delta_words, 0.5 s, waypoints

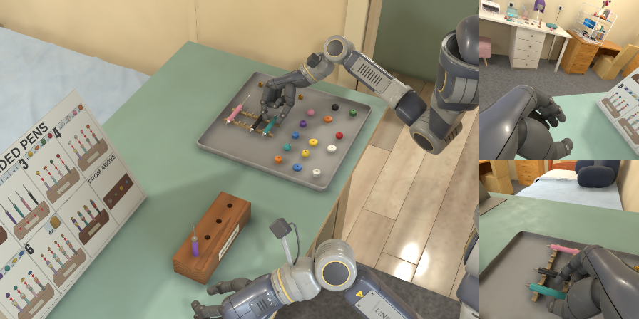R 83 1073 1254, -26 82 -51, -89 0 46, 10, tips 15 29 125, 15 64 126, 6 44 74, -10 40 66, -21 39 60. L -58 951 629, -68 57 46, 56 0 83, 25, tips 15 -27 124, 21 -66 125, 4 -67 125, -12 -67 122, -27 -69 109. Base. Camera 1111, 0 70 72, 100 0 0

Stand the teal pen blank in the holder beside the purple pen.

R left 1 down 15 tipaway 0t500500500i500500500m500500499r500500500l501500500 L right 0 open 1t500500500i500499500m500500500r500500500l500500500 B500500500
